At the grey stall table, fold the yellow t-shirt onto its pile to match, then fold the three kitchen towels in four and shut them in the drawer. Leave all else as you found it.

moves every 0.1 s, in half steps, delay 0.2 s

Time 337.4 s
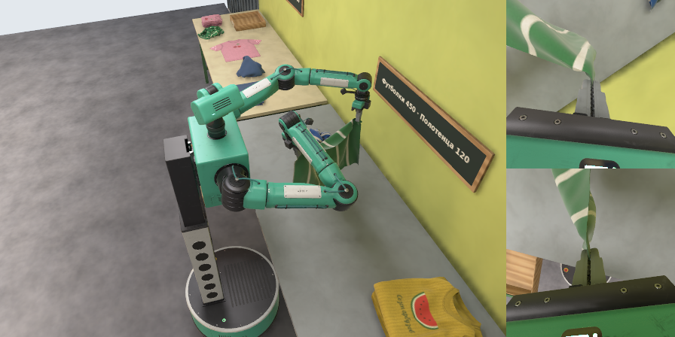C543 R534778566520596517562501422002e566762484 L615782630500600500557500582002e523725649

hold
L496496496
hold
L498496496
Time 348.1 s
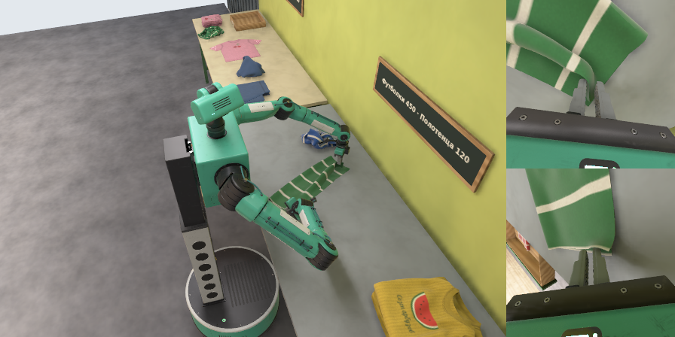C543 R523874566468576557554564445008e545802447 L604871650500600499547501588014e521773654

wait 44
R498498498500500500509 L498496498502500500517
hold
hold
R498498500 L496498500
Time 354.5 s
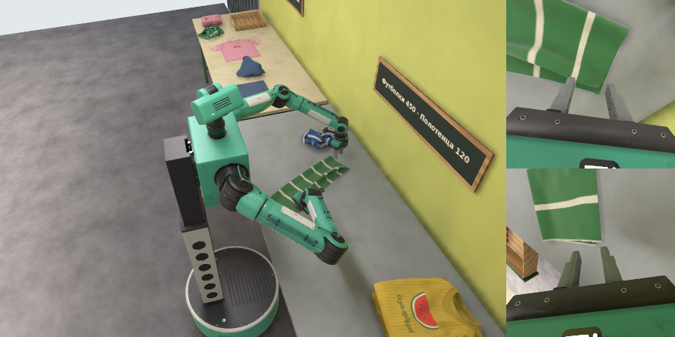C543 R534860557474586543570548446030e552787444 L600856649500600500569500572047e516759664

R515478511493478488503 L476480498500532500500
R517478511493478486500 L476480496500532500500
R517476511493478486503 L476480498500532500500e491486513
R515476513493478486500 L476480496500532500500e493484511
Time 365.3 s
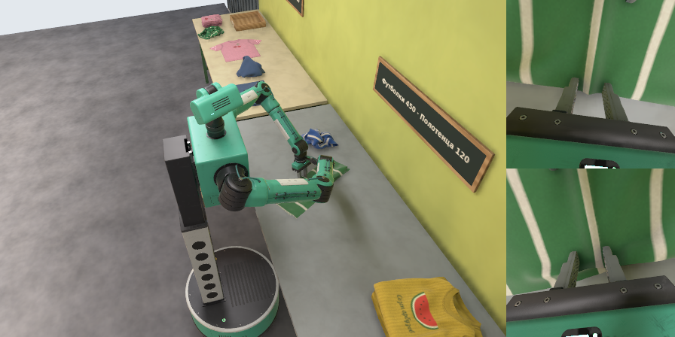C543 R569878607492599509574500567036e552788518 L548880629509599489426499433037e491767686

R498504496500500500497 L498504498500500500497
hold
hold
L500504500502500500497
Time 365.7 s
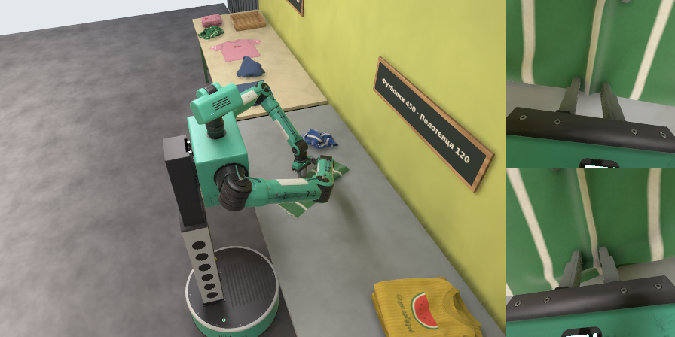C543 R569878607492599509574500567027e552788518 L548880629509599489426500433031e491767686

hold
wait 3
R500506496
L498504500500500498503
hold
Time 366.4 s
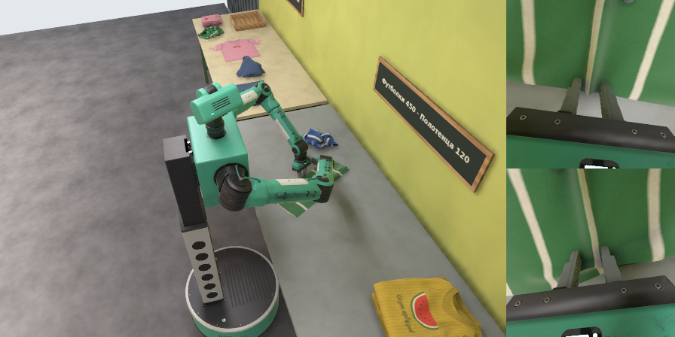C543 R569878607492599509574500567031e552788518 L548880629509599490426500433029e491767686

R498504496 L498504498500500500497
hold
hold
hold
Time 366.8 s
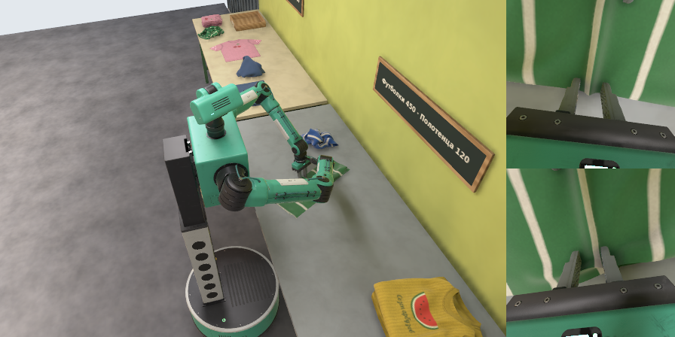C543 R569878607492599509574500567031e552788518 L548880629509599489426500433030e491767686

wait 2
R500506496
L498504500502500500503
R500504496
hold
L498506498500498500497
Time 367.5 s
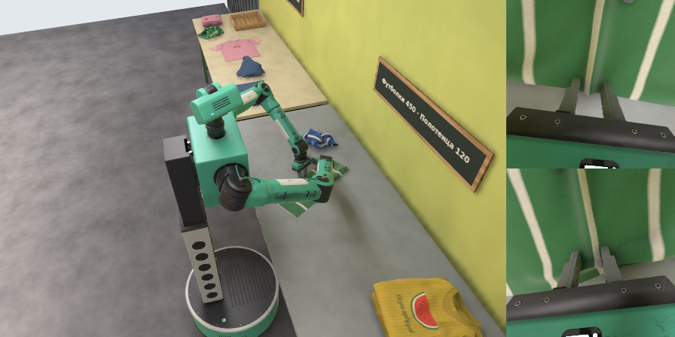C543 R569878607492599509574500567031e552788518 L548880629509599490426500433032e491767686

hold
L498504498
hold
R498506496
hold
R500504496
L498504500500500500503
hold
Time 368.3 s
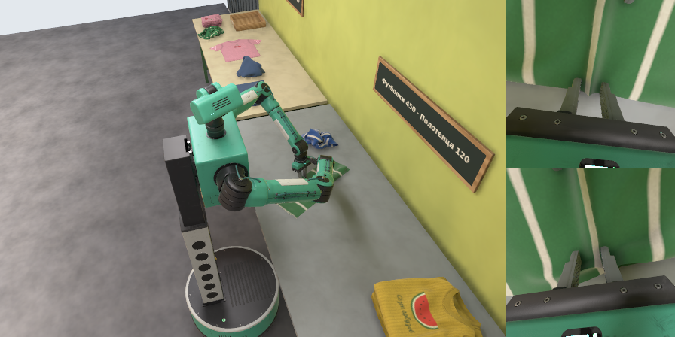C543 R569878607492599509574500567031e552788518 L548880629509599490426500433029e491767686

hold
L498506498502500500497
hold
R500506496 L498504498500500500490
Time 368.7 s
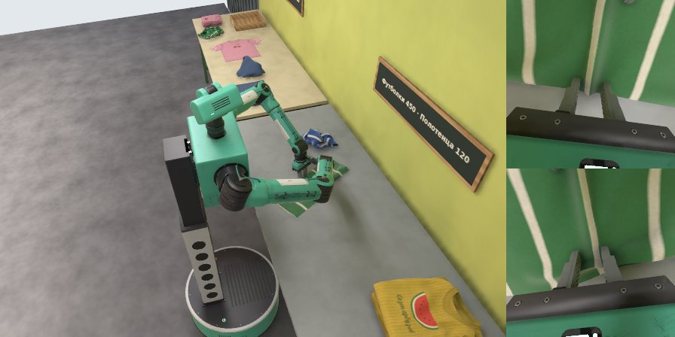C543 R569878607492599509574500567031e552788518 L548880629509599489426500433032e491767686

hold
L498504500500500498510
R500504496
hold
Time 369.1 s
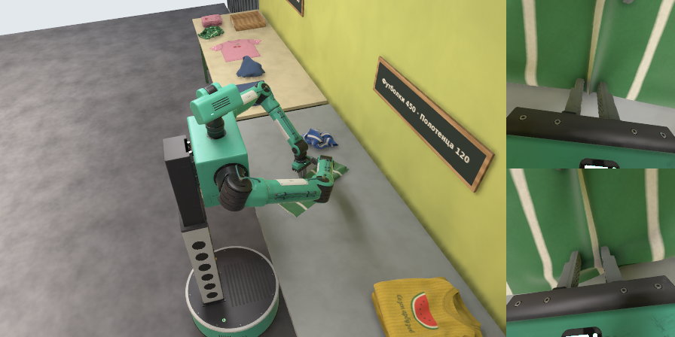C543 R569878607492599509574500567031e552788518 L548880629509599489426500433021e491767686

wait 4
R500506496
hold
R500504496 L498506498
hold
hold
L498504498
hold
hold
R500506496500500500495 L498504498502500500495
hold
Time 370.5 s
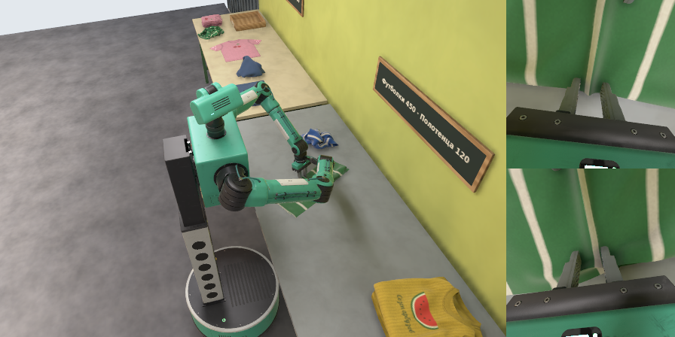C543 R569878607492599509574500567031e552788518 L548880629510599489426500433031e491767686

R498504496
L498504500500500500500
R500504496500500500497
hold
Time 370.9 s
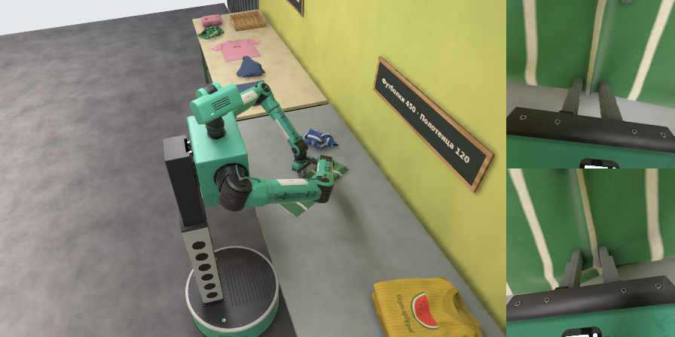C543 R569878607492599509574500567027e552788518 L548880629509599490426500433026e491767686

L498504500500500500497
R500506496 L498504500500500500496
L498506500502500500509
L498504500502500500490
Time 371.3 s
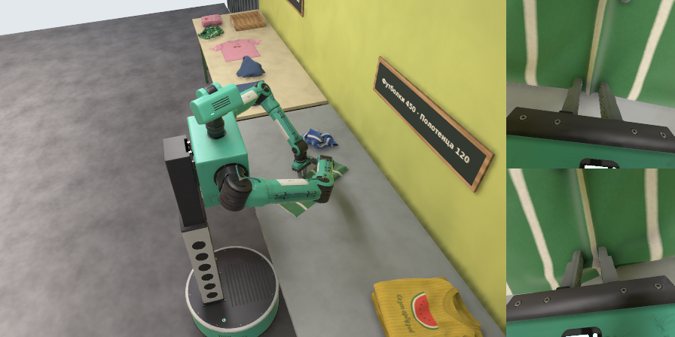C543 R569878607492599509574499567025e552788518 L548880629509599489426500433026e491767686

R500504496 L498504500500500500497
hold
R498506496500500500496 L500506498502500500503
L498506498502500500500
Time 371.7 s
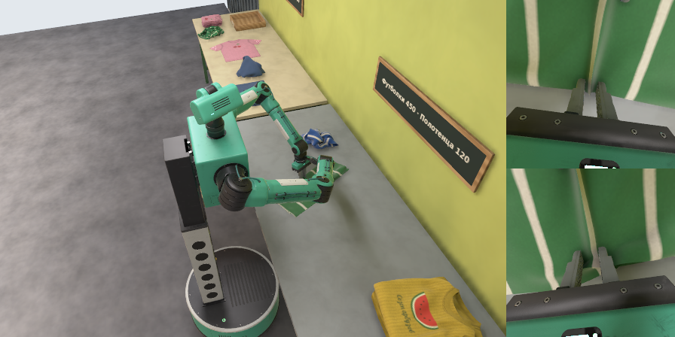C543 R569878607492599509574500567025e552788518 L548880629509599489426500433023e491767686

R500504496 L498504498
hold
hold
R500506496
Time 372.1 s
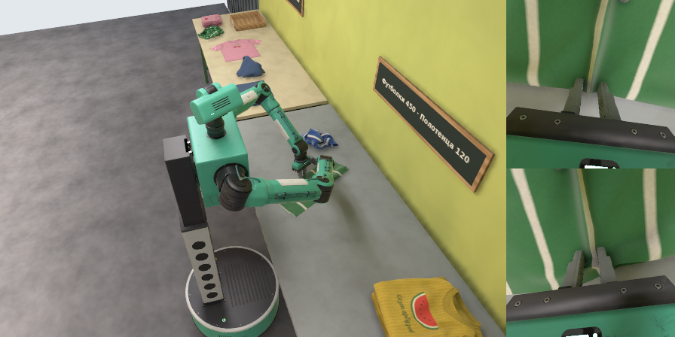C543 R569878607492599509574499567021e552788518 L548880629509599490426500433023e491767686

hold
R500504496
R500504496500500500494 L498504498500500500495
hold
hold
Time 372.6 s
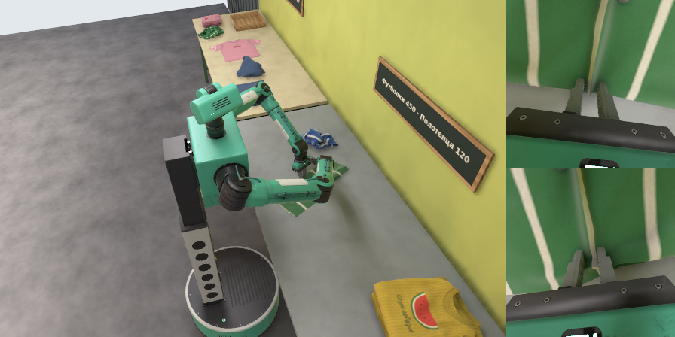C543 R569878607492599509574499567021e552788518 L548880629509599490426500433015e491767686

hold
R500506496500500500495 L498506500500500500495
hold
R500504496500500500497 L498504500500500500497
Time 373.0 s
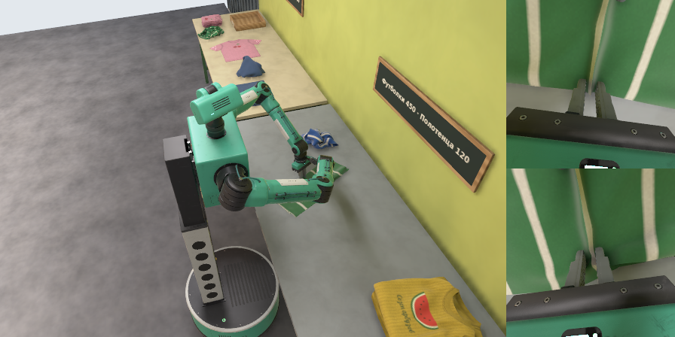C543 R569878607492599509574499567012e552788518 L548880629509599490426500433011e491767686

hold
R500506496500500500497 L500504500502498500497
hold
R500504494 L498506498500500500500
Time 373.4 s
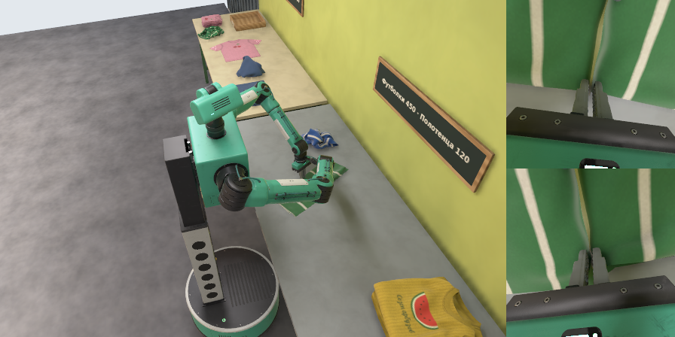C543 R569878607492599510574499567003e552788518 L548880629509599489426500433005e491767686

L498504498
hold
R500506496 L498504500500500500490
hold
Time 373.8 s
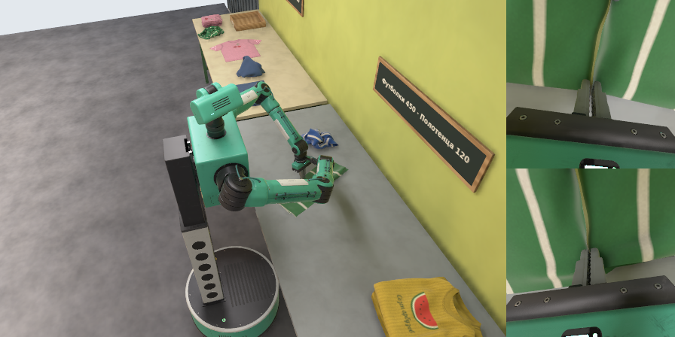C543 R569878607492599510574499567003e552788518 L548880629509599489426500433005e491767686

hold
R500504496
L498506498
hold
R500506494 L498504500
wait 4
R500504496
L498506500
R500506496
hold
L498504500
hold
hold
R500504494
L498506498
hold
R500506496 L498504500
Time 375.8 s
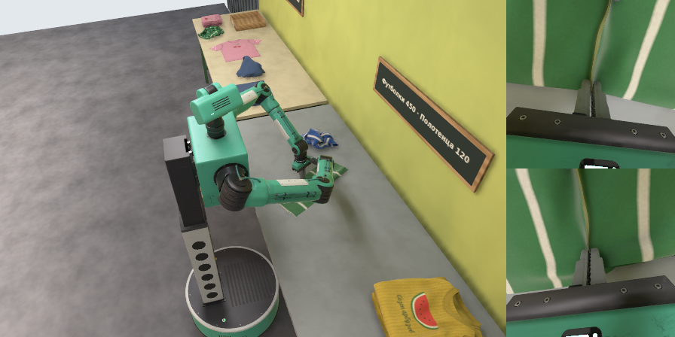C543 R569878607492599510574499567003e552788518 L548880629509599489426500433004e491767686

hold
hold
R500504496
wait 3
R500506496
hold
L498506498
R500504496
hold
L498504500
R500506496
hold
R500504496
hold
hold
